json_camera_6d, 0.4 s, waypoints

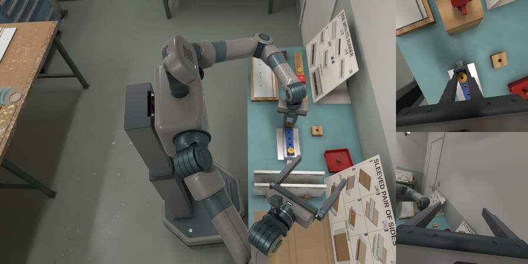R 351 114 918, 69 -60 40, 70 43 -56, 128. L 448 -40 1567, 13 50 86, 96 15 -23, 29. Base. Camera 2300, -12 -51 -85
{"right": {"position": [0.351, 0.114, 0.918], "rotation": [-0.167, -0.669, -0.725, 0.705, 0.433, -0.562], "gripper": 0.128}, "left": {"position": [0.448, -0.040, 1.567], "rotation": [0.239, -0.852, 0.466, 0.963, 0.146, -0.227], "gripper": 0.029}, "base": [0.000, 0.000, 0.000]}

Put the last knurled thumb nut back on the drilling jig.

{"right": {"position": [0.351, 0.114, 0.918], "rotation": [-0.167, -0.669, -0.724, 0.704, 0.433, -0.563], "gripper": 0.128}, "left": {"position": [0.448, -0.039, 1.567], "rotation": [0.951, -0.306, 0.050, 0.287, 0.807, -0.516], "gripper": 0.000}, "base": [0.000, 0.000, 0.000]}
